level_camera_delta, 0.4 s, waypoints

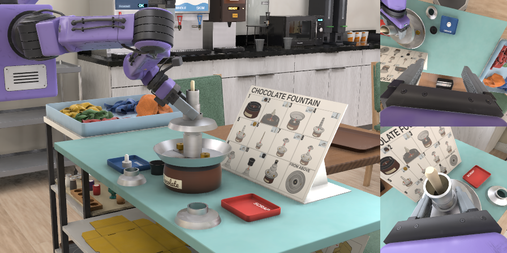R 10 310 1516, 76 64 -6, -8 0 -100, 58. L -93 75 1747, 0 100 0, -53 0 85, 94. Base. Camera 537, 0 23 97, 100 0 0

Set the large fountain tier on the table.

R499322506500500500489 L500500500500500500500 B500500500
